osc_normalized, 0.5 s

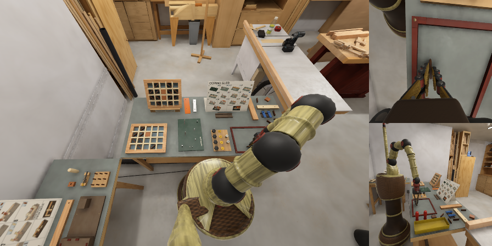R 266 -462 882, 0 0 -100, 100 -7 0, 7. Base. Camera 40 169 1892, 49 -10 -87, -22 -98 0

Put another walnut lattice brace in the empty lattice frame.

[0.003, 0.008, 0.180, 0.002, 0.002, 0.000, 0.99, 0.000, 0.000, 0.000]
